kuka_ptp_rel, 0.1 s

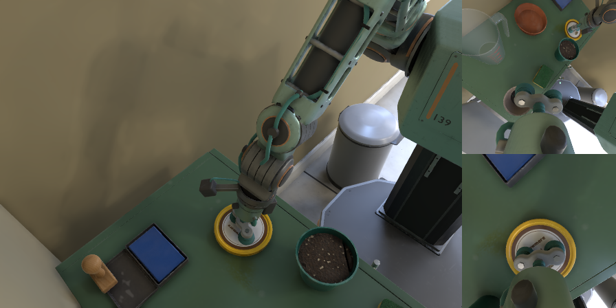R joints 141 -12 -3 114 -3 -12 -148, 547 -231 8, 27 -11 -96, -42 -91 -1, 0. L joints 147 38 50 103 42 -46 109, 525 176 232, 12 -47 -87, -87 -47 13, 40. Torso joints 518. Camera 770 14 639, -42 -48 -77, -71 70 -5

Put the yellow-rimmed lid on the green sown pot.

R: PTP_REL {A1 1.51, A2 0.14, A3 -0.05, A4 0.03, A5 -0.39, A6 -1.69, A7 -0.47}
L: PTP_REL {A1 0.09, A2 0.07, A3 0.02, A4 0.11, A5 0.03, A6 0.02, A7 0.03}
